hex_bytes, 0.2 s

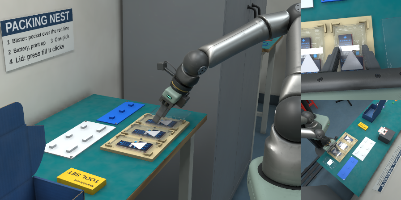R 36 493 1216, -46 86 22, 43 0 90, 44. Camera 527, 0 34 94, 100 -1 0

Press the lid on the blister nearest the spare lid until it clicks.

8578697657EA7EE8023C8
